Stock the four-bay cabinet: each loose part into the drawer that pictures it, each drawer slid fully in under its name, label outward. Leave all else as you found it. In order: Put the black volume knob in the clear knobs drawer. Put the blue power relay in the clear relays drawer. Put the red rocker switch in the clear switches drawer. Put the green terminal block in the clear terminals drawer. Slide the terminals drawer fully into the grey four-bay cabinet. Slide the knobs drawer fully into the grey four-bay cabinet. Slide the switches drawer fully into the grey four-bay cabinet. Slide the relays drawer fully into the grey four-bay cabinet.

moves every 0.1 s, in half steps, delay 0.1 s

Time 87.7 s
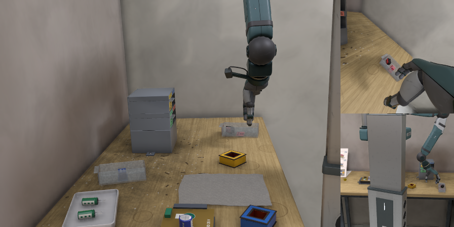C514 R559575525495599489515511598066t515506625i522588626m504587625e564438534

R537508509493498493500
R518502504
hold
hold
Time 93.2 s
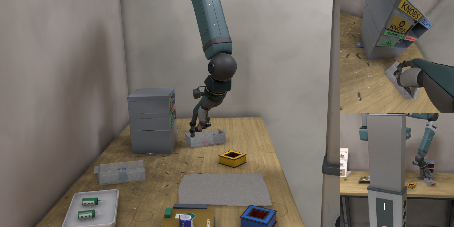C514 R521585522505599487461514591000t533578594i529610621m505540564e524444528

R503500516502502500500
hold
hold
hold
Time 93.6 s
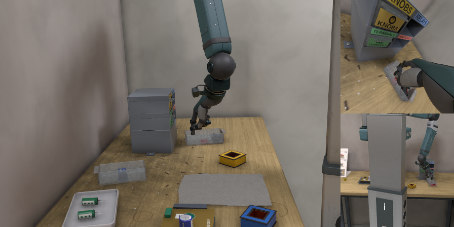C514 R522586525505599488463514592000t533578594i529610621m505540564e525444528

hold
R506492495
R507484491500502500500
R505470493
R504460498500502500500
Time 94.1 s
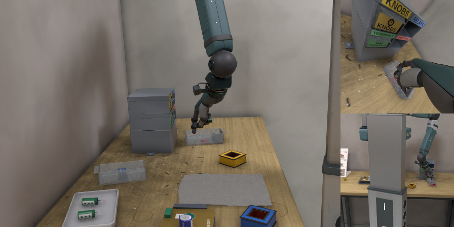C514 R523582524505599487463513592000t533578594i529610621m505540564e525441529

R507464507500508502500
R510476517503514506500
R516488525507522511500
R521498532509528513500
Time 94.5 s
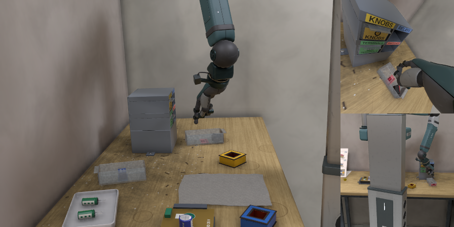C514 R525576527499599490473510596000t533578594i529610621m505540564e529437530

R523502534509528515500
R521502534509526513500
R518502524507520511500
R512502517507514507500
